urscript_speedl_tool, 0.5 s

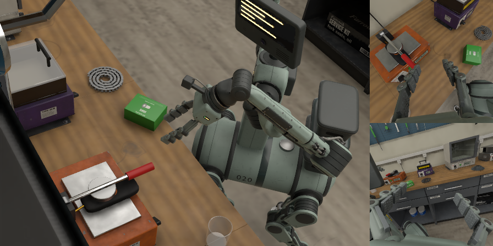R 294 1013 1740, -86 14 -50, -41 42 81, 116. L 63 1001 949, -62 78 12, 7 -9 99, 60. Camera 1237, 7 72 69, 99 -10 0

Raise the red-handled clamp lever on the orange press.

speedl(in_tool([0.000, 0.000, 0.000, 0.00, 0.00, 0.00]), a=5) # right
rq_move(0) # right
speedl(in_tool([0.029, -0.128, 0.011, 0.83, 0.09, -0.76]), a=5) # left
rq_move(122) # left
